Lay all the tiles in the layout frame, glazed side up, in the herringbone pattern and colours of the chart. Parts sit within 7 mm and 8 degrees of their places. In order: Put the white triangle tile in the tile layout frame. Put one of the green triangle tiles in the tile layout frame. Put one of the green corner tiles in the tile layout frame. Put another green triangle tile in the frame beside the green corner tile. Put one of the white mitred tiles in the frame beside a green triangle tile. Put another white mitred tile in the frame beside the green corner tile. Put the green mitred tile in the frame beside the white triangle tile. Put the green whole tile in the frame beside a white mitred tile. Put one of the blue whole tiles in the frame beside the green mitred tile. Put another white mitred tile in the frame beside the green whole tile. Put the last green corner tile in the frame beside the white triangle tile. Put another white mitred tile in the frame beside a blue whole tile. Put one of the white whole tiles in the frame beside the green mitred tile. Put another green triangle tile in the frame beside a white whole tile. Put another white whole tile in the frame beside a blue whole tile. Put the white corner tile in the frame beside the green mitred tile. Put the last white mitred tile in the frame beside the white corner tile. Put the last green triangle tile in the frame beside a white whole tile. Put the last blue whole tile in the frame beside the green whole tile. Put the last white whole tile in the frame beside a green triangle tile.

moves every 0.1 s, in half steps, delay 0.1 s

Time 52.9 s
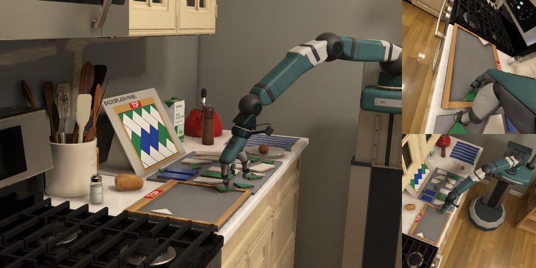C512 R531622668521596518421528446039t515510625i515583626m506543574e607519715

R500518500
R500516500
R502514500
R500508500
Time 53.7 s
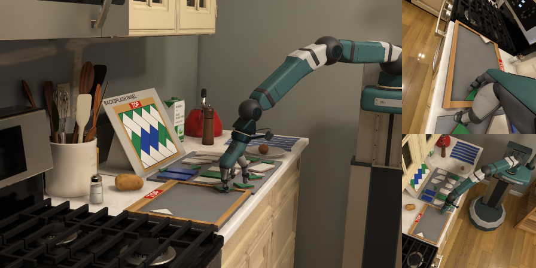C512 R531626668521596518420527446038t515510625i515583626m506543574e606522715

R495502509i500502500
R495502509
Ri500502499
hold
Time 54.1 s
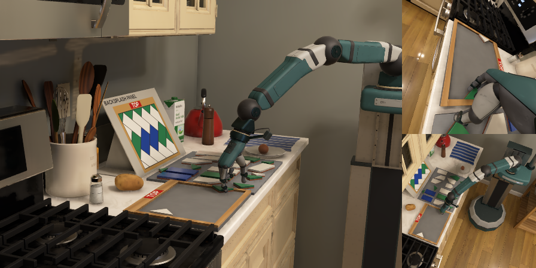C512 R530626670521596518420527446039t515510625i516583626m506543574e606522716

R500498502
R500492500
R500482498500500500500i499501500
R502476500i500500501
R502484500i500499501
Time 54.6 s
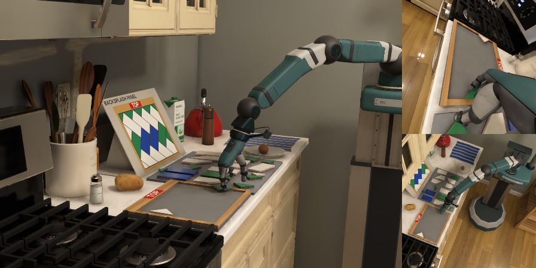C512 R530624670521596518420527446039t515510625i515585625m506543574e606520716

R500494500
Ri500499500
hold
hold
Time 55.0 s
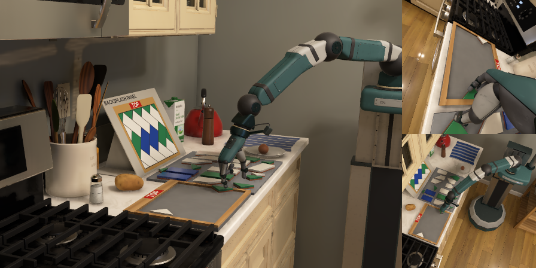C512 R530622670521596518420528446039t515510625i515584626m506543574e606518716

hold
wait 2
R506484513505494497500t500511500i500488500
R514468530509488493500
R528464559518476489500t500510500i500488500
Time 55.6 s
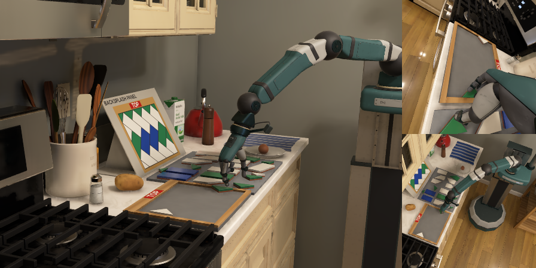C512 R531620672521595521422530444031t515515625i515577626m506543574e606517717

R540472585523464481500t500504500
R549484606526456476500t500502499i500495499m500500499
R553496615525452469500t500503500i500499500m500501500
R556502622523452465500t500502499i500497499m500501500
